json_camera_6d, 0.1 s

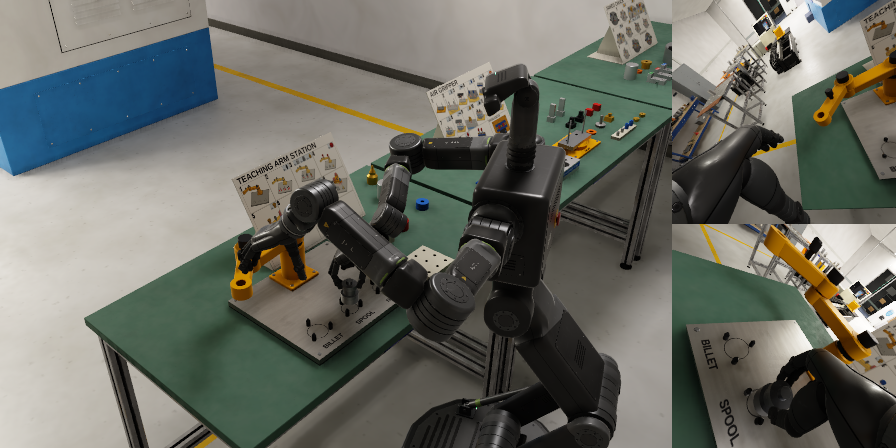R 36 158 1864, 3 84 53, -99 -5 14, 34, tips 16 21 124, 24 71 125, 6 71 125, -10 43 56, -22 42 51. L -124 94 1456, 3 85 53, 91 19 -36, 96, tips 15 12 123, 21 -106 124, 4 -106 125, -13 -107 122, -28 -104 102. Base. Camera 1234, -3 -85 -53
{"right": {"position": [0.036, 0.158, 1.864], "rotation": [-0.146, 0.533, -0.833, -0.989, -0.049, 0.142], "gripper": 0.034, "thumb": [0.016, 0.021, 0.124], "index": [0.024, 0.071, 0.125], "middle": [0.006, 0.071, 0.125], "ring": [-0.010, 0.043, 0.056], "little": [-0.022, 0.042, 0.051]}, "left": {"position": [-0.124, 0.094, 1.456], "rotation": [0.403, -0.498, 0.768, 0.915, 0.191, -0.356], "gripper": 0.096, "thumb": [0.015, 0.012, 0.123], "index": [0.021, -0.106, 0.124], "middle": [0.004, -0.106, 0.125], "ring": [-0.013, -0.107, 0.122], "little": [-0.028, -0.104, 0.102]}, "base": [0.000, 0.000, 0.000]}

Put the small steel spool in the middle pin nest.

{"right": {"position": [0.036, 0.162, 1.863], "rotation": [-0.146, 0.533, -0.833, -0.989, -0.049, 0.141], "gripper": 0.020, "thumb": [0.017, 0.051, 0.115], "index": [0.022, 0.055, 0.121], "middle": [0.006, 0.056, 0.120], "ring": [-0.011, 0.044, 0.055], "little": [-0.021, 0.042, 0.051]}, "left": {"position": [-0.124, 0.094, 1.456], "rotation": [0.403, -0.497, 0.769, 0.915, 0.191, -0.356], "gripper": 0.096, "thumb": [0.015, 0.012, 0.123], "index": [0.021, -0.106, 0.124], "middle": [0.004, -0.106, 0.125], "ring": [-0.013, -0.107, 0.122], "little": [-0.028, -0.104, 0.102]}, "base": [0.000, 0.000, 0.000]}
